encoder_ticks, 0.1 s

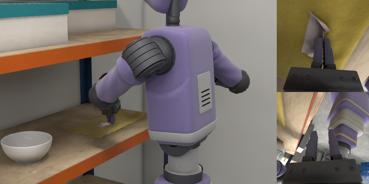R joints -33 45 39 143 78 -95 77, 198 -239 885, 15 35 -92, -80 -51 -32, 20. L joints 57 -10 -67 63 -139 71 -16, 384 -160 821, 20 -35 -92, -97 -21 -13, 2. Torso joints 341. Camera -551 1138 1289, 52 -83 -22, -85 -53 0
1670,2555,2489,3670,2931,964,2921,20,2694,1930,1283,2769,470,2857,1870,2,341

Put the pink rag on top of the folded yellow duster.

1670,2555,2489,3670,2931,964,2921,20,2696,1931,1284,2772,472,2861,1871,18,341
